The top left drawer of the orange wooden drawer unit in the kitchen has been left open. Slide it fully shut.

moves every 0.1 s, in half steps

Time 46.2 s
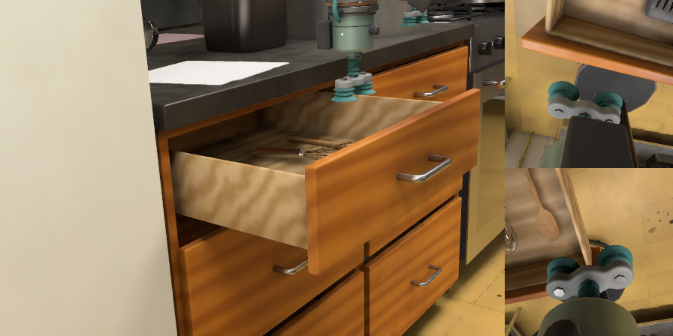C518 R575533563501600500563500577040e643450531 L530543456500600499562501578040e578436423

hold
L502508494504500505500
L507522485510500513500
L510540475517500521500
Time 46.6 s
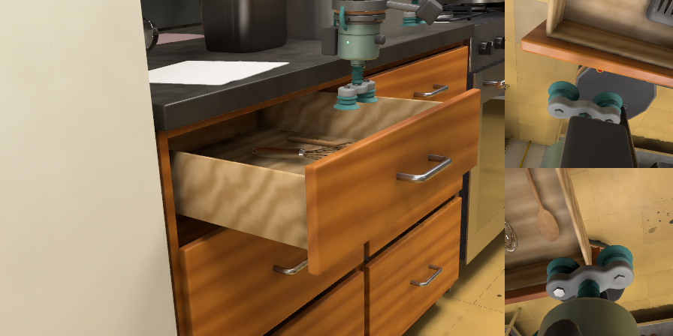C518 R575533563501600500563500578040e643450531 L530546454493600504563501578040e579436422

L513554467523500526500
L514562468525500527500
L514568473525500530500
L512570479525500530500
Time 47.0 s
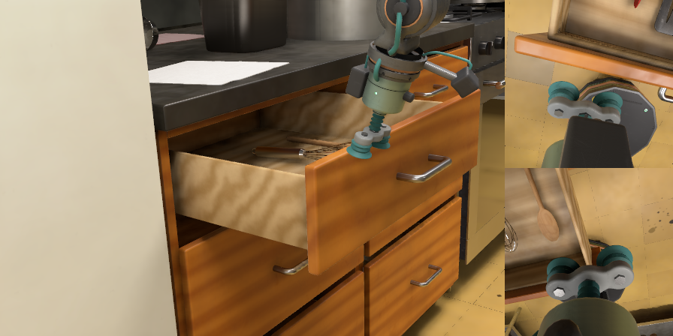C518 R575533563501600500563500577040e643450531 L533561448473594522563500578040e573438418

L511572483524500528500
L509572492524500528500
L508572499525500530500
L507568511525500530500
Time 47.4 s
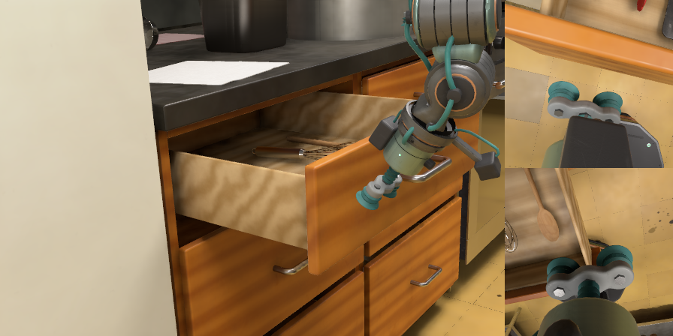C518 R575533563501600500563500577040e643450531 L535576447455581538564500577040e554452419

L504560524525500530500
L501542531524500528500
L499524534520500526500
L487508533514498518500
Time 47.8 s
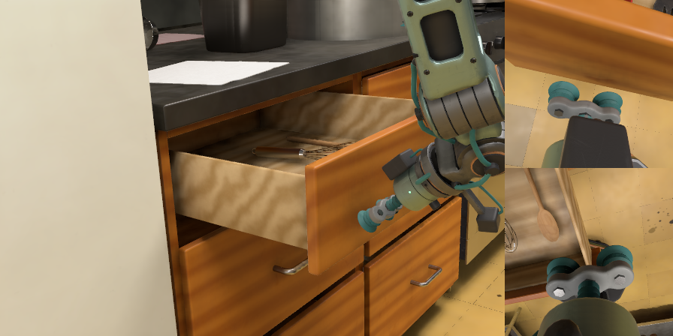C518 R575533563501600500563500577040e643450531 L536585453441564549563500577040e534479408

L472500529
L467496540
L460498542
L442498549
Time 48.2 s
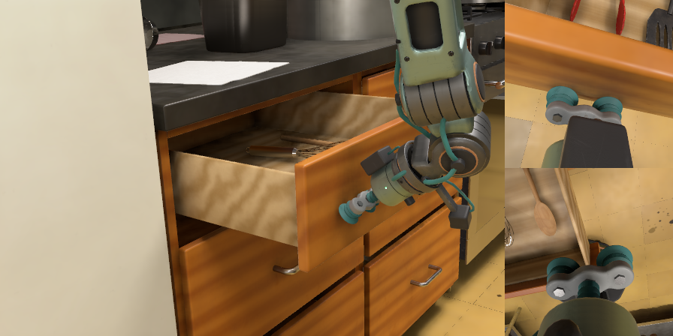C518 R575533564500600499563500577040e643450531 L528584461439562550563500577040e537476418

L428502558
L420502564500502500500
L420500567
R500500500 L419498569
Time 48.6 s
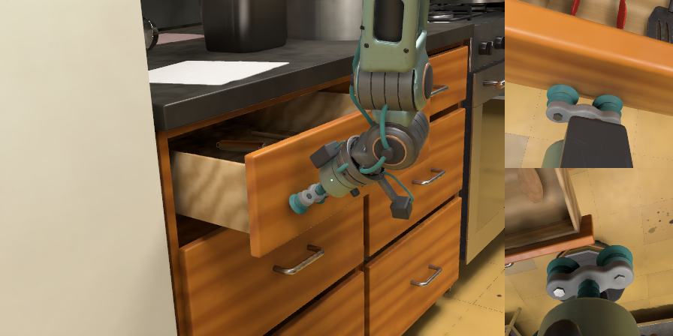C518 R575533563501600500563500577040e643450531 L511585474440562550564500577040e540475425

L420498567
L421500566
L421500566
L428498561
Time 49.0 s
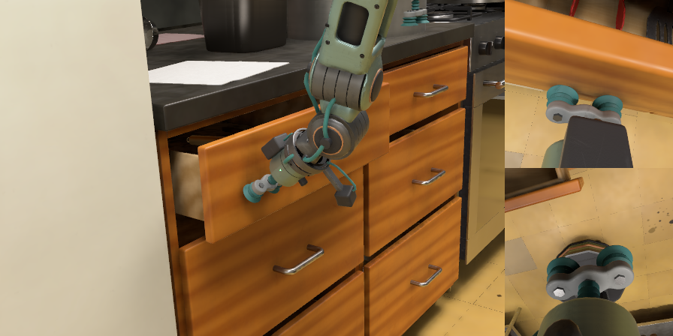C518 R575533563501600500563500577040e643450530 L494584488439562550564500577040e540479431

L441500550
L454500540
L463500532
L472498524
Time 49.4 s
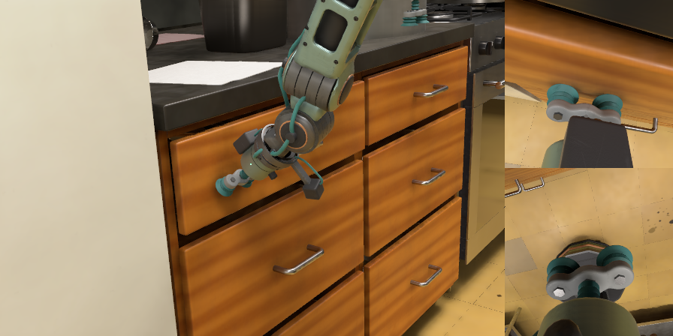C518 R575533563501600500563500577040e643450531 L485584496440562550564500577040e540484435

L481500518
L489498511
L492498507
hold
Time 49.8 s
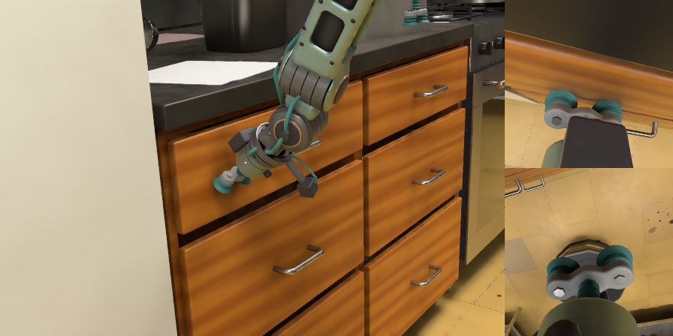C518 R575533563500600500563500578040e643450530 L483584497439562550564500577040e540486436

hold
L515500487
L540496468
L563486448e503458467
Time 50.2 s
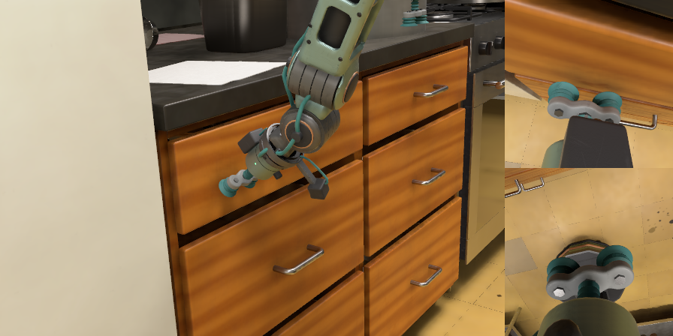C518 R575533564501600499563500577040e643450531 L489584493439562550564500577040e540483435

L573474438
L573468438
L562468447
L537480468
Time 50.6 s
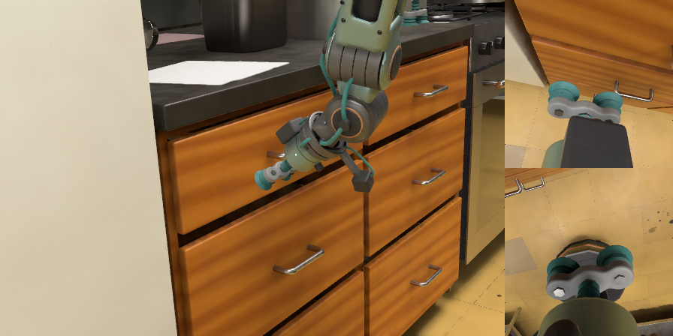C518 R575533563501600500563500578040e643450530 L503577481439562550564500577040e542472427

L514494488
hold
hold
hold
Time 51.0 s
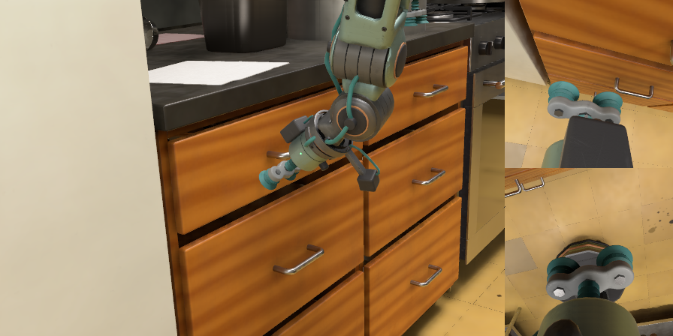C518 R575533563501600500563500578040e643450530 L504577480439562550564500577040e542471426

hold
hold
hold
hold
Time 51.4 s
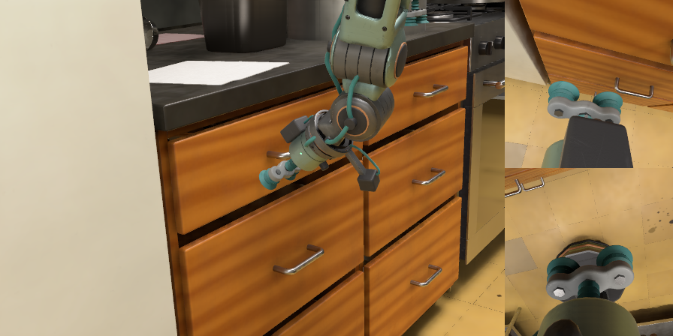C518 R575533563501600500563500578040e643450530 L504577480439562550564500577040e542471426

hold
hold
hold
hold
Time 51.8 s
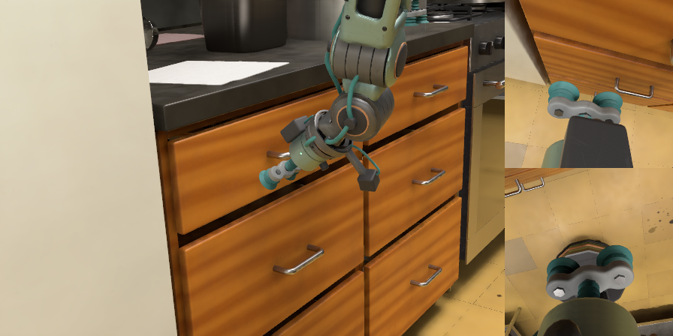C518 R575533563501600500563500578040e643450530 L504577480439562550564500577040e542471426

done
